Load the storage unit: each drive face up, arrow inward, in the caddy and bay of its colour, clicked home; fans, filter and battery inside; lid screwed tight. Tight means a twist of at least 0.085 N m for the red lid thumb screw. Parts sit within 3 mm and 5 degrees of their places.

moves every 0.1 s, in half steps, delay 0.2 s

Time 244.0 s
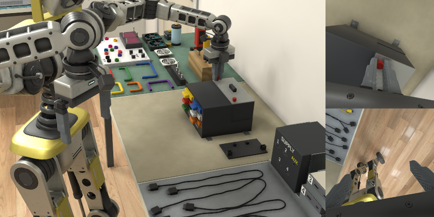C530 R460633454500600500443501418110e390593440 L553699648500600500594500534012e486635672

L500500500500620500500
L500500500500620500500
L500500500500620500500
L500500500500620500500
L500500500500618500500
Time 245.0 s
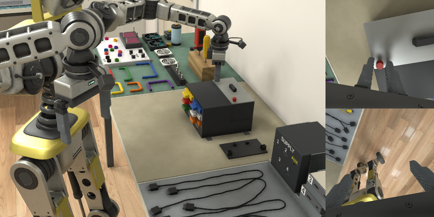C530 R460633454500600500443501418110e390593440 L553699648500600500483500401021e486636672

L500500500500452500500
L500500500500406500500
L500500500500384500500
L500500500500382500500e499492502
L500500500500380500500
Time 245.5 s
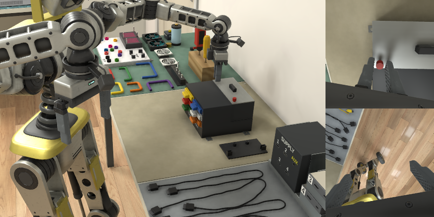C530 R460633454500600500443501418110e390593440 L553699648500600500517500401021e486636672

L500498500500380500500
L500500500498380501500
L500502500500380500500
L500502500500380500500
L500500500500380500500
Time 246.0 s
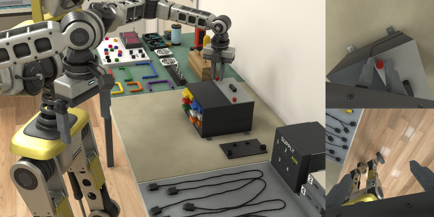C530 R460633454500600500443501418110e390593441 L553699648500600500596500472021e486635672

L500498500500380500500
L500500500500380500500
L500500500500380500500
L500500500500380500500
L500500500500380500500
